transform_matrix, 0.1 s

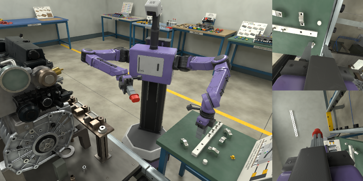R 600 30 346, 78 61 -12, -8 -10 -99, 3. L 574 402 176, -1 0 -100, 90 -44 0, 40. Base. Camera 1358 285 823, -83 -26 -49, -32 95 3
right matrix: 0.619 -0.080 0.781 0.600 -0.785 -0.095 0.612 0.030 0.026 -0.992 -0.122 0.346; gripper: 0.003
left matrix: 0.442 0.897 -0.007 0.574 0.897 -0.442 -0.004 0.402 -0.007 -0.005 -1.000 0.176; gripper: 0.040
base: 0.000 0.000 0.000

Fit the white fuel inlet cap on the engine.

right matrix: 0.488 -0.079 0.869 0.625 -0.873 -0.070 0.483 -0.053 0.023 -0.994 -0.103 0.372; gripper: 0.000
left matrix: 0.427 0.904 0.001 0.593 0.904 -0.427 -0.002 0.443 -0.001 0.002 -1.000 0.110
